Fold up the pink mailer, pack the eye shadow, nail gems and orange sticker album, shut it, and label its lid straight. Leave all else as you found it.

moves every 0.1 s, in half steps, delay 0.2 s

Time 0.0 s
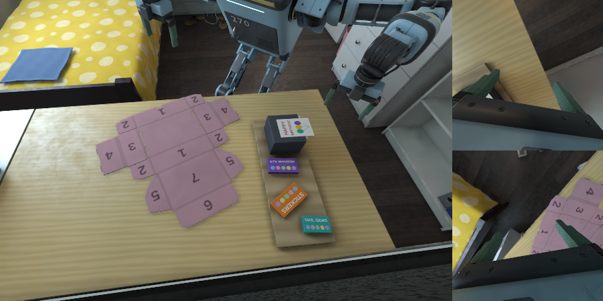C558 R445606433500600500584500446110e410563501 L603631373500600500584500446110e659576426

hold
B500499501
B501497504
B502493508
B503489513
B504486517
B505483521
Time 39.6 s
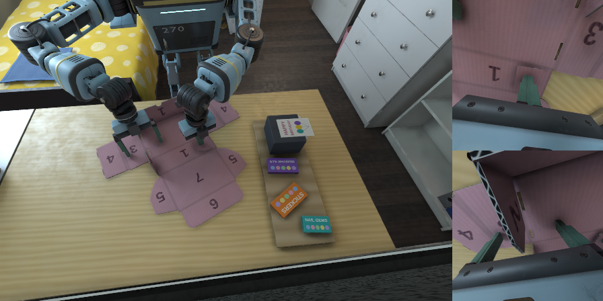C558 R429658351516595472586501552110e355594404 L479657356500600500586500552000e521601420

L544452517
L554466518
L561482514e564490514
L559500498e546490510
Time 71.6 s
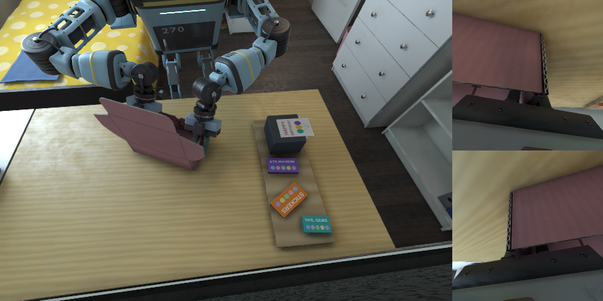C558 R426655364478585452593505464022e362599401 L479655343486585449594495467022e543597424

hold
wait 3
L500500503
hold
hold
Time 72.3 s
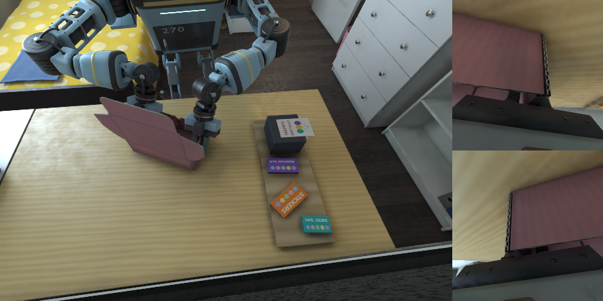C558 R426655364477585452593505464022e362599401 L479655343487585448594495467022e543597424

hold
R501484501498496496512 L502480507504500504512
R504462504501492490514e479476508 L503460514509498508515
R503434514505492489500e478462509 L511434524513500504500
R501416528513494493500e475458509 L521418533516504498511
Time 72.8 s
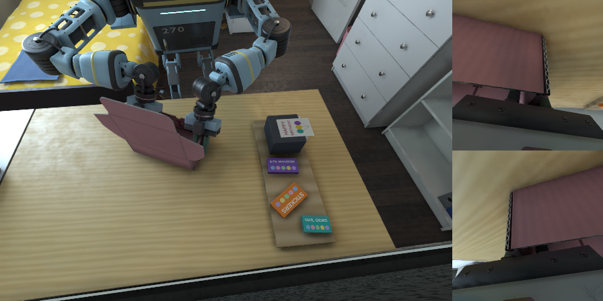C558 R426653364480585452594503466030e360597402 L480652344485585450594497467033e545595424

R496422543518484495500e471462514 L537422543517512494500
R489438550521472495500 L555438555515522492511
R485458557518456498500 L571456570511536494500
R481472564516444501503 L583470581507544496512e599488558
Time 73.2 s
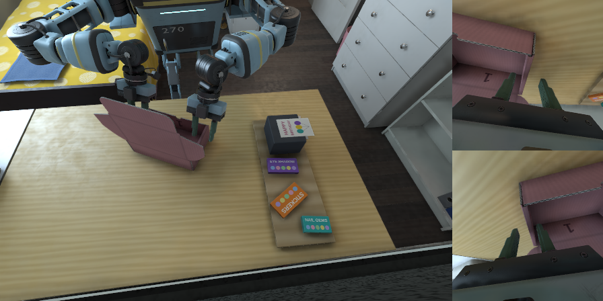C558 R426637371489591459597501475036e354589405 L486636352484591461592499462055e553586428

R478480570514440502500 L588478588506546497500e598490568
R475482570514438502500 L586478587506546497500
R477482569514438500500 L579478580506544497500
R475486570516438501500 L566490567506536497500
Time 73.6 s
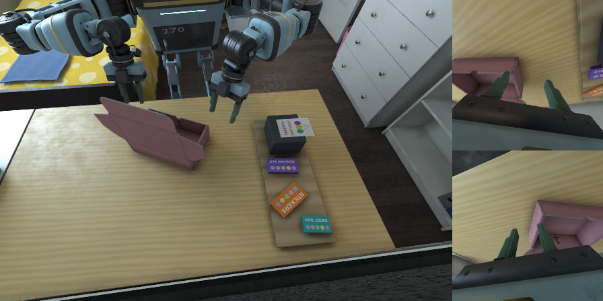C558 R421630385503595469599502516039e342586413 L503629370476593471576499435072e573583442

R475482570513440501500 L536492537503522497500
R477482569513440501500 L513500512501508499503
R476484563513446501500
R479486552513454501500
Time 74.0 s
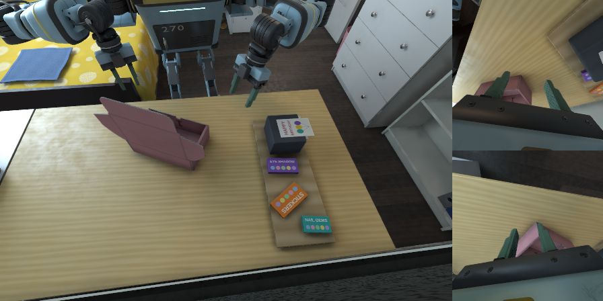C558 R416627401514598483581499558039e332587423 L514626381473594479560499420072e581584449

R490492529507474501500
R497498509503492500500
hold
R500500500500500500500
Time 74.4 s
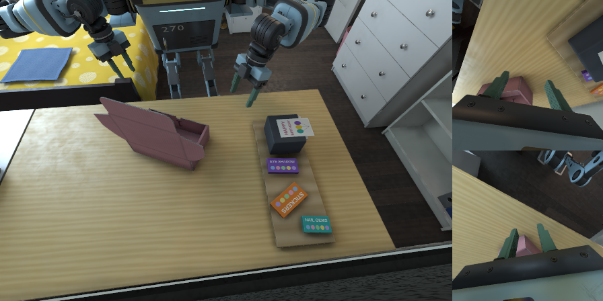C558 R412624410516598494562495578039e329587426 L514626381473594479560500420075e581584449

hold
hold
hold
hold
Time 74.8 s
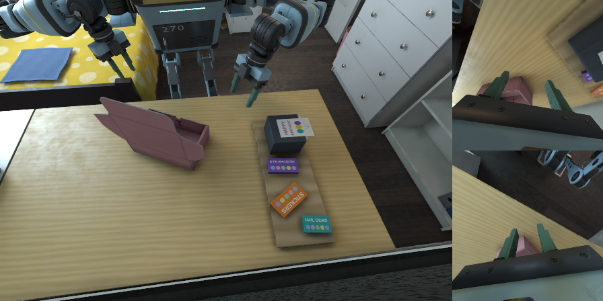C558 R412624410516598494562494578039e329587426 L514626381473594479560500420075e581584449

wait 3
B500501499
B502504497
B504508493
B506512489
B508517485
B510520481
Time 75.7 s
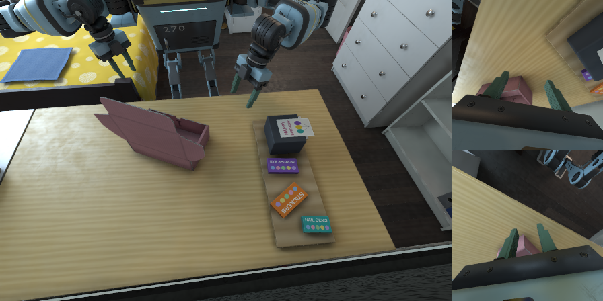C558 R413624410516598494564494577039e330587428 L515626379472594480558500419075e583584446

B512524478
R500500500 B513527475
B515529473
B516531471
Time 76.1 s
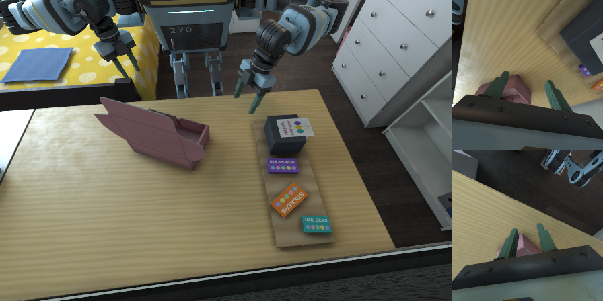C558 R417624410516598493568494573039e334587432 L517626373471594481554500416075e588584438

B517534468
B518535467
B519536466
B519537465
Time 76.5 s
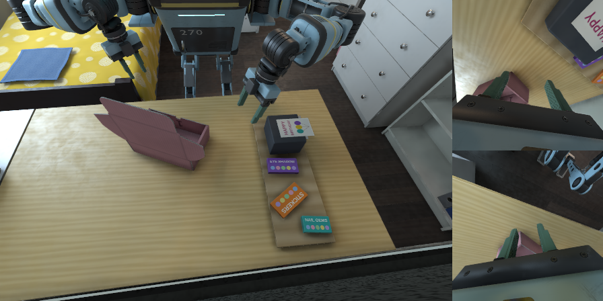C558 R424624409515598491575494566039e345587440 L520626362469594484545500411075e597584417

B519538464
B519538465
B519537466
B519535467
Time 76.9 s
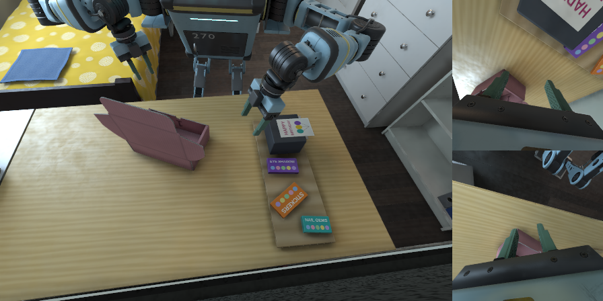C558 R431624407514598489582494557039e356587447 L521626351468594488535500406075e604584397

B517533469
B516532470
B515530473
B513527475
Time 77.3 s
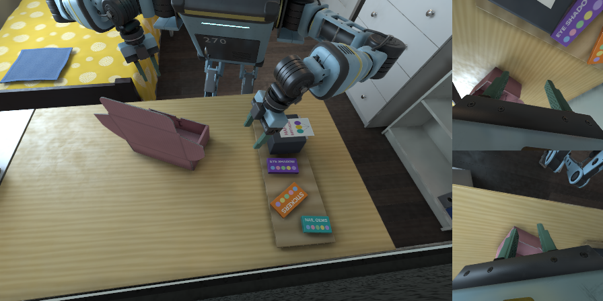C558 R437624405513598488587494549039e366587451 L521626340467594491526500403075e608584378

B511523479
R499500501 L499498501 B510519482
B508516485
B506512489
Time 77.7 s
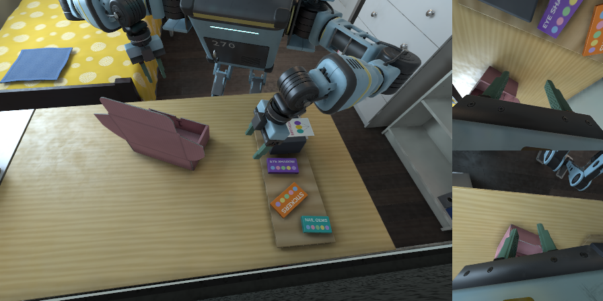C558 R441624403512598487590494544039e372587454 L521626333466594493520500402075e610584368

B504508492
hold
hold
hold
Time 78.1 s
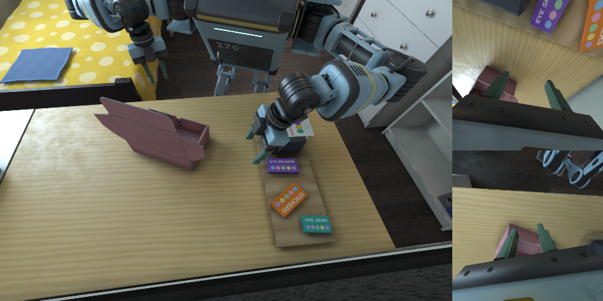C558 R443624402512598487591494541039e376587455 L520626330466594494517500401075e611584360

hold
hold
L531502485500488500500
L563504468500476500500
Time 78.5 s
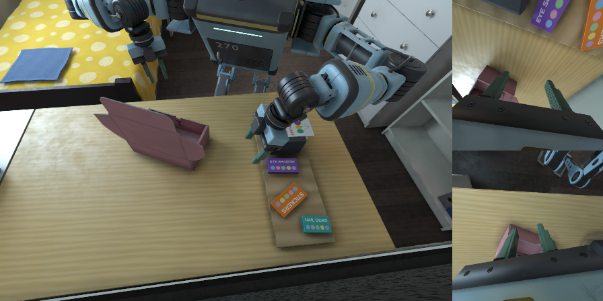C558 R443624402512598487591494541039e376587455 L520626330466594494517500401075e611584360

L586506455500470500500
L596508450500466500500e560504532
L599510448500464500500e556502534
L599508448500464500500e548502531
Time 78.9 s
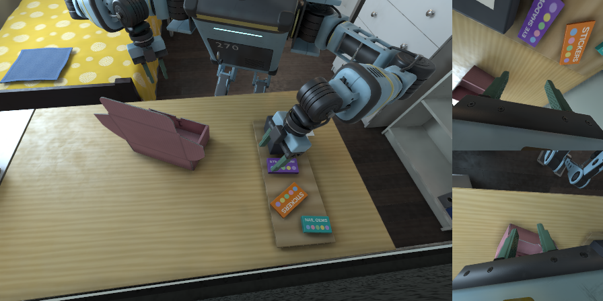C558 R443624402512598487591494541039e376587455 L537627321468594487537500407075e622586366

L590514451500466500500
L577524457501470499500
L544540465501480499500
L512556473500490500500
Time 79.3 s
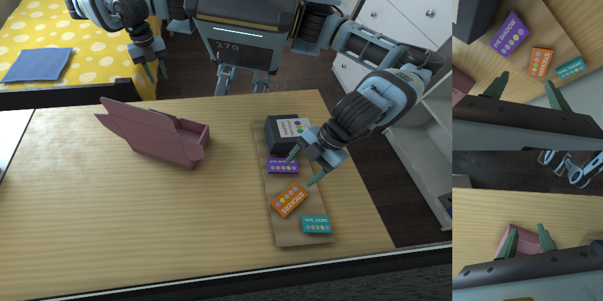C558 R443624402512598487591494541039e376587455 L557631311472594480559500420075e631587372

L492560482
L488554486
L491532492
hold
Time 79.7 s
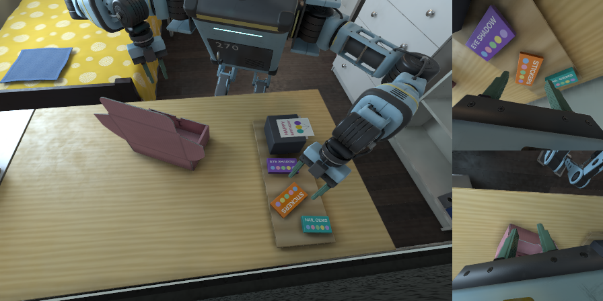C558 R442624402512598487591494541039e376587455 L558641307473594479563500422075e630591371

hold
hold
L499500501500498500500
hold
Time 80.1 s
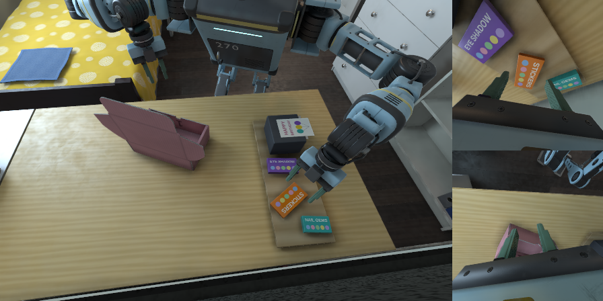C558 R443624402512598487591494541039e376587455 L557644306473594479563500422075e629592370

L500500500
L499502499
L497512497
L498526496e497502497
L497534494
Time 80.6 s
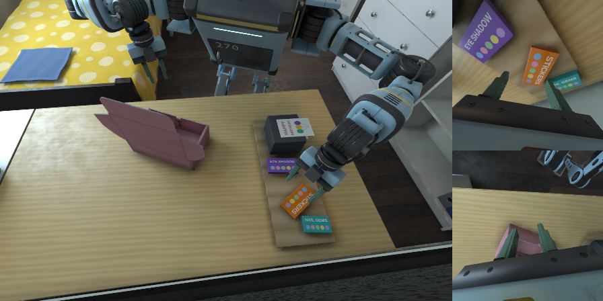C558 R443624402512598487591494541039e376587455 L556644306473594478563500423075e628593370

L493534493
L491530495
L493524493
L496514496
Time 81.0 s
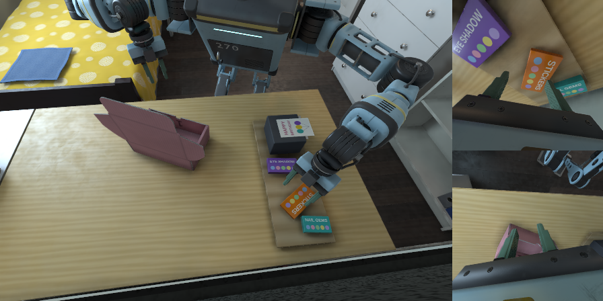C558 R443624402512598487591494541039e376587455 L555651305473594479563500423075e627595369

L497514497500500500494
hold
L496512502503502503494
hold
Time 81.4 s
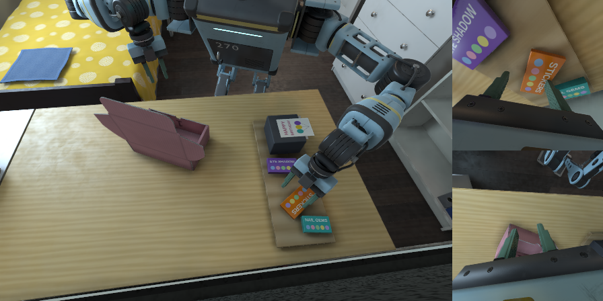C558 R443624403512598487591494541039e376587455 L555652304474594477564499423069e626595368

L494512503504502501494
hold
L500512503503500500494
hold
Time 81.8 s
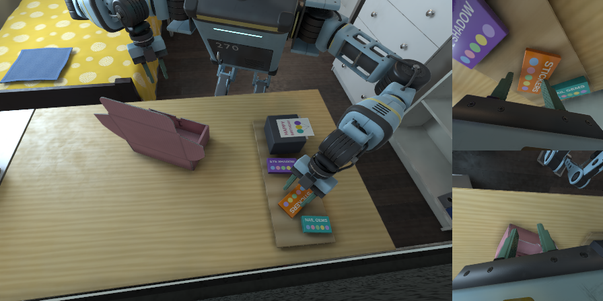C558 R443624403512598487591494541039e376587455 L555652304474594477564499423057e626595368

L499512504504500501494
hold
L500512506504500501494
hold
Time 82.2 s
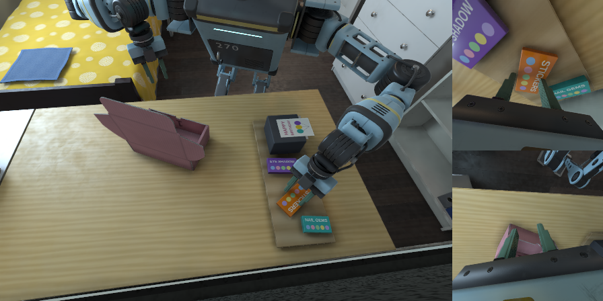C558 R442624402512598487591494541039e376587455 L555652303474594477564498423047e626595368

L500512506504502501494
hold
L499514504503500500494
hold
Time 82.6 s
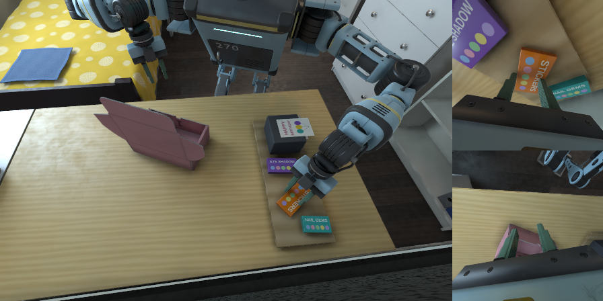C558 R442624403512598487591494541039e376587455 L555652303474594477563499422044e626595368

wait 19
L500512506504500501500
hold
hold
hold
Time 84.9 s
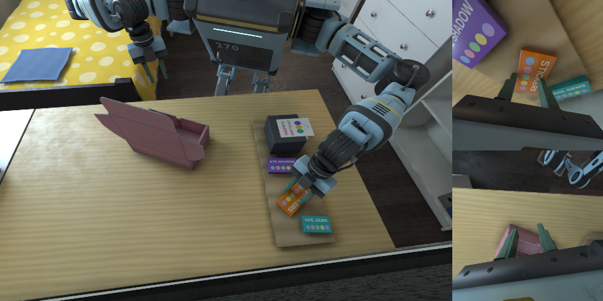C558 R442624402512598487591494541039e376587455 L555652304474594476563499423043e626595368

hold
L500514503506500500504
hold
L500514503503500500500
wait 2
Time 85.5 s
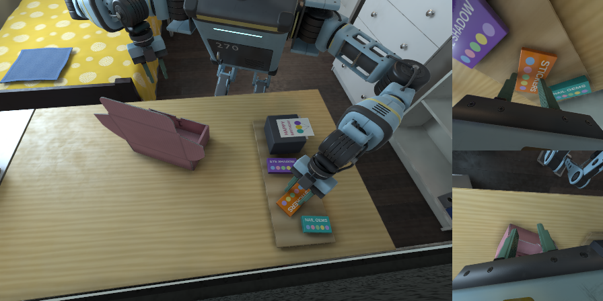C558 R442624403512598487591494541039e376587455 L555652304474594477563499423043e626595368

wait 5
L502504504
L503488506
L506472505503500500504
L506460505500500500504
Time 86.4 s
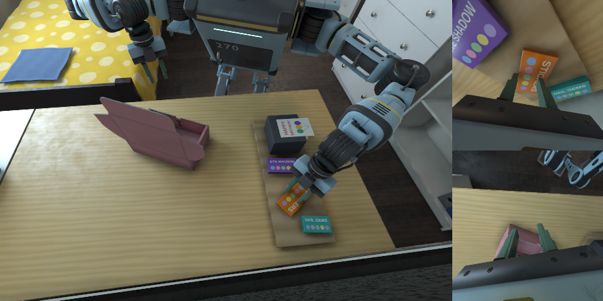C558 R442624402512598487591494541039e376587455 L555652304474594478563500423037e626595368

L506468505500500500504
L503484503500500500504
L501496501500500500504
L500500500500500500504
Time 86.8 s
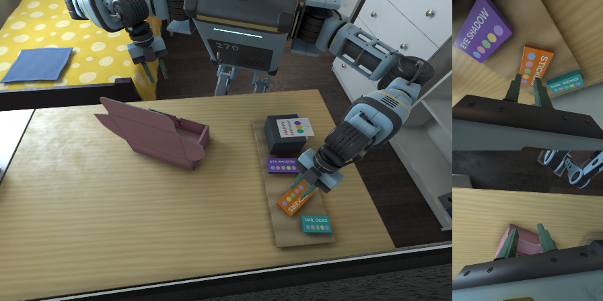C558 R442624402512598487591494541039e376587455 L556645305474594478563500423025e628593369

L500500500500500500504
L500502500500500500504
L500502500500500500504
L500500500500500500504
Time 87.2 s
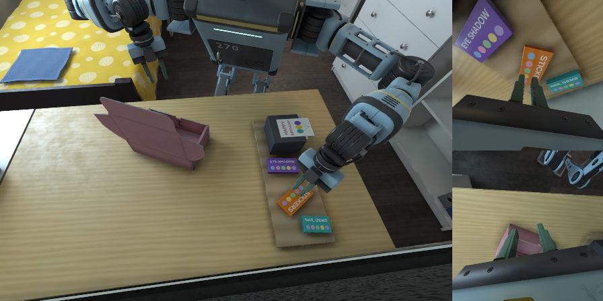C558 R442624402512598487591494541039e376587455 L556645305474594478563500423013e628593369

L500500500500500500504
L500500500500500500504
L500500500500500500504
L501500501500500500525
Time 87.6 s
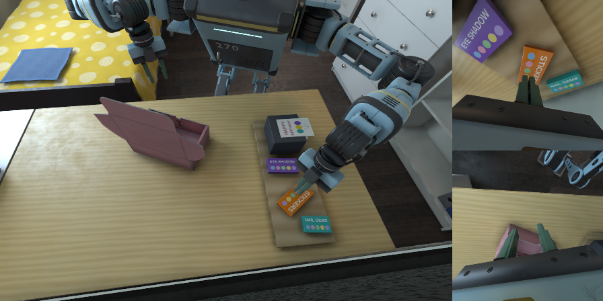C558 R442624402512598487591494541039e376587455 L556645305474594478563500423001e628593369

L506498503
L510498504500500500540
L514498505500500500536
L514498505500500500540
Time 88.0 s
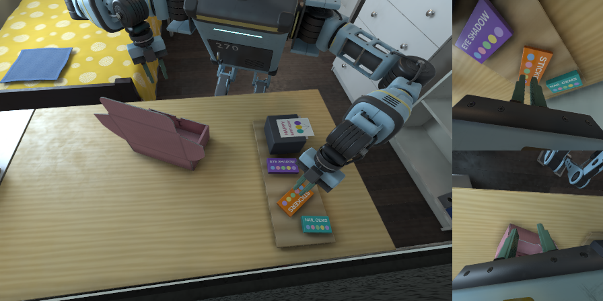C558 R442624402512598487591494541039e376587455 L557645306474594478563500423026e629593370

L514498505500500500528
L513498507500498500519
L511498505e509492508
L509498503
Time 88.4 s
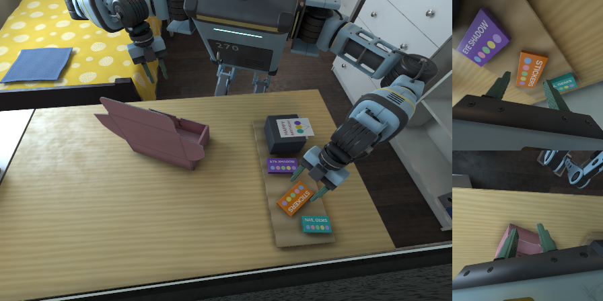C558 R442624402512598487591494541039e376587455 L560644307474594478564500423073e631593371

hold
hold
hold
hold
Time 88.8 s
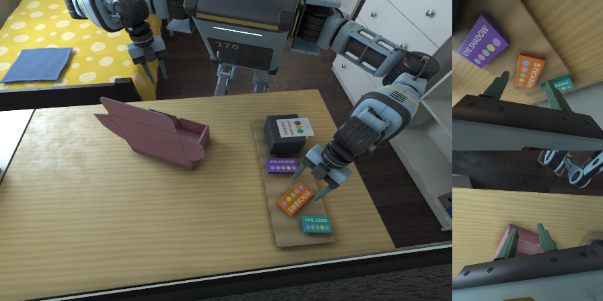C558 R442624402512598487591494541039e376586455 L561644307474594478564500423074e632592373

hold
hold
L499498501
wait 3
L496514496
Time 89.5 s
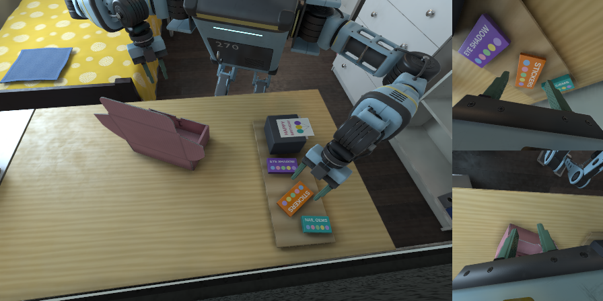C558 R442624402512598487591494541039e376586455 L561644307474594478564500423074e632592373

L493528493
L491534492
L493534490
L491532492
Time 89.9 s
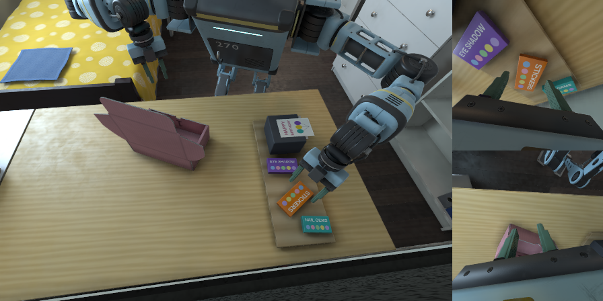C558 R442624402512598487591494541039e376586455 L560649306474594478564500423074e630593372

L491526495
L496514496
hold
hold
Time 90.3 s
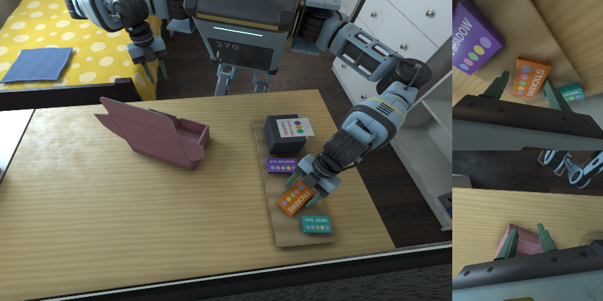C558 R442624402512598487591494541039e376586455 L558654305474594478564500423074e629596370

L501500501500500500494
hold
L500500500500500500494
hold
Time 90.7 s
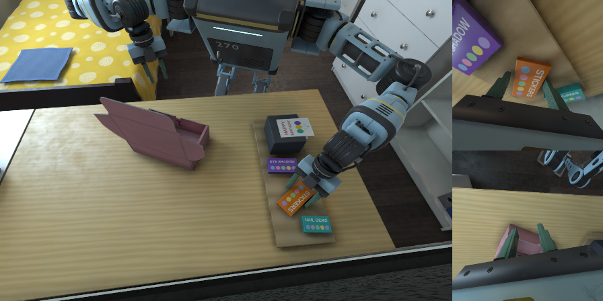C558 R442624402512598487591494541039e376586455 L559654305474594478564500423068e629596370

L500500500500500500494
hold
L500500500500500500494
hold
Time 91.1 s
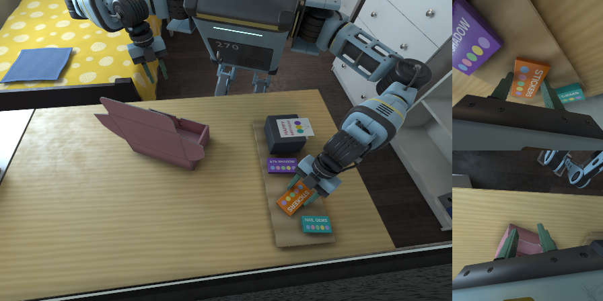C558 R442624402512598487591494541039e376586455 L559654305474594478564500423057e629596370

L500496500500500500494
L501482501
L503466503
L504460504
L507462507
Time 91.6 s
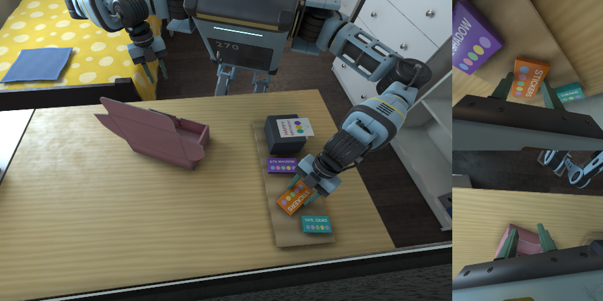C558 R442624402512598487591494541039e376586455 L559651305474594478564500423056e629595371

L504478504
L501492501
hold
hold
